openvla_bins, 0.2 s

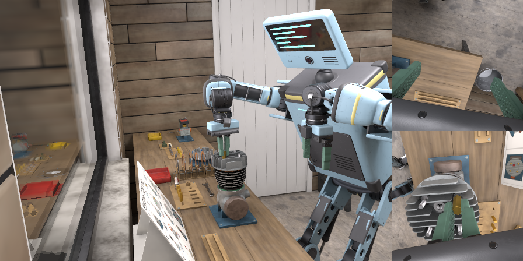R 106 83 1358, 6 97 23, -94 13 -31, 12. L 380 93 1140, 5 97 24, 19 22 -96, 110. Base. Camera 672, -6 -97 -23

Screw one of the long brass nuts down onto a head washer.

128 128 128 128 129 128 1 128 128 128 128 128 128 255 128 128 128
